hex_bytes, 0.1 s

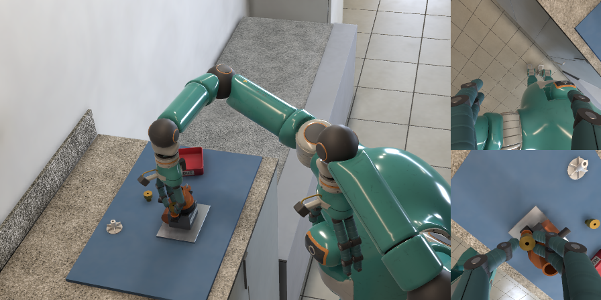R -211 1240 1349, 0 100 0, -54 0 84, 20, tips 0 -19 146, 12 18 146, -12 18 146. L 147 988 952, 0 100 0, -40 0 92, 126, tips 0 75 145, 12 -74 147, -12 -74 147. Base. Camera 2288, -4 62 78, 100 6 0

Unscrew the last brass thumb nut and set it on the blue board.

7FF80580980480259DFCB80086A7CF8007C77E88007CF7E7800800800800800800000800800800800800800800800800800800800
